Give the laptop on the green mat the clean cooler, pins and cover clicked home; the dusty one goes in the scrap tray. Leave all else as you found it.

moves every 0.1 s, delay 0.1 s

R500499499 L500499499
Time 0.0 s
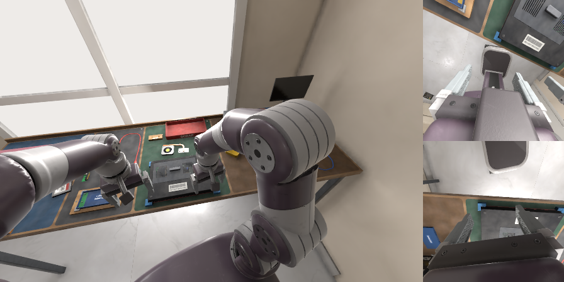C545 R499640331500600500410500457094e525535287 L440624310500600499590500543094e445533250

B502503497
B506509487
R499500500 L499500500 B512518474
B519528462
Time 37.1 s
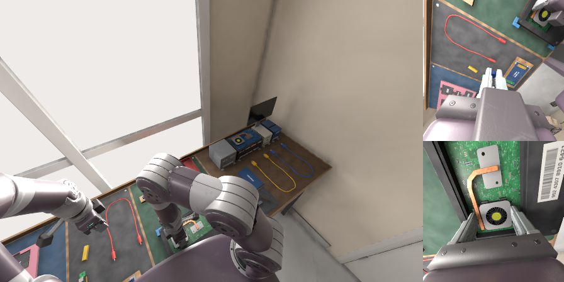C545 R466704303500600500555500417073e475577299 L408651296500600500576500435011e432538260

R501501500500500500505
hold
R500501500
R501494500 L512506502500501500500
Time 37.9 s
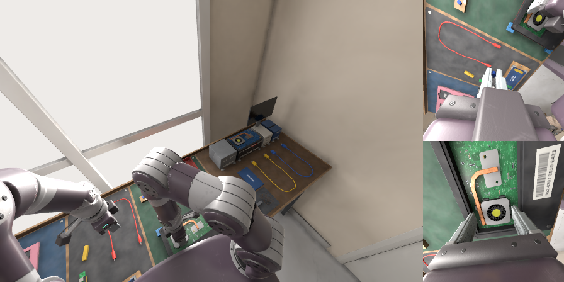C545 R469698305500600500555500417078e478569303 L421659298499600499573500431011e436542268

R547493533e528492538 L554529508501505499500e520515529
R547498535e533498540 L553529507501505499500e525518530
R547499535e537500540 L553529507501506499500e529520530
R547499534e541500537 L552528506500506499500e533522528
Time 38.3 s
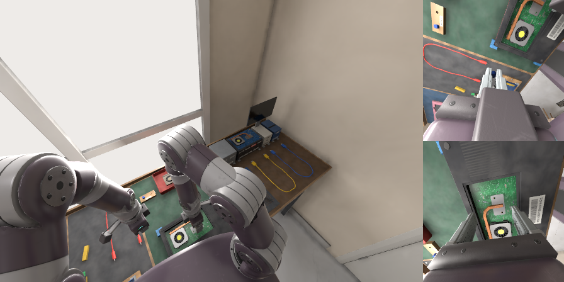C545 R487695319500600499555500417078e491567320 L442671301499600500567501426011e446549280

R547499534e544500533 L552528506500506499500e536525526
R549500531e546501530 L553529506501505499500e539526523
R551500527 L553529506501505499500
R553500520 L552529506500506499500
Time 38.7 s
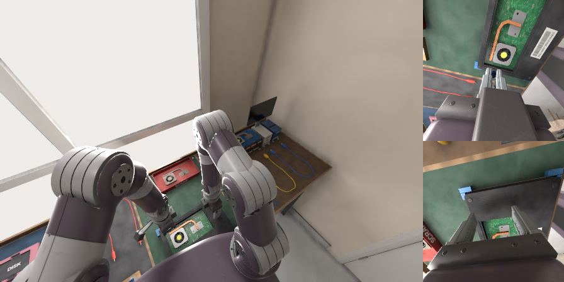C545 R507695333499600499555500417078e511567332 L463683304499600500561501421011e462559289

R555499513 L552529506500506498500
R557499508501500499497 L541523504501504498500
R558499506 L521511501501502499500
R557499505
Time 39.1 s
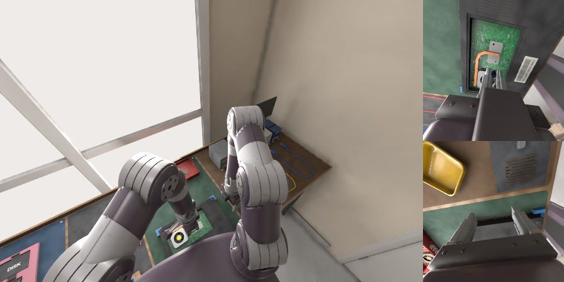C545 R530695338499600500555500417075e533567336 L480694306499600500556500417011e474569292

R556499504500501499483
R557499503500500499461
R558499503
R546499502
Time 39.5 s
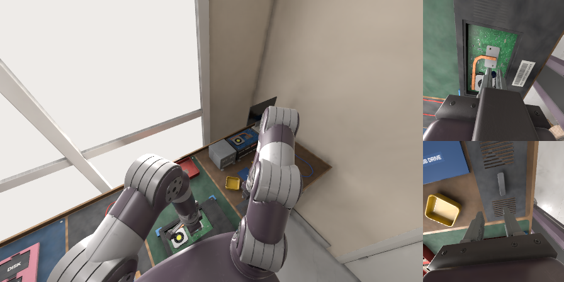C545 R554695340499600500555500417036e555568334 L481694306500600500555500417011e474569292

R524498502
hold
hold
hold
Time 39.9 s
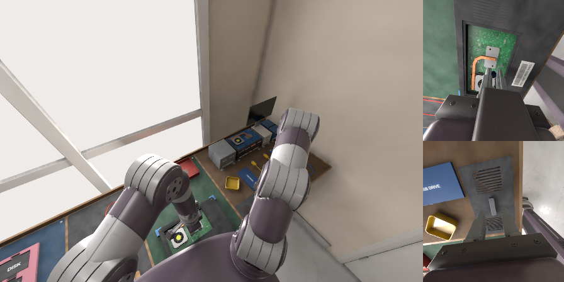C545 R563695340500600500555500417036e558568333 L480694306500600500555500417011e474568292

hold
R501499499 L500512500
L499524500
L498522499
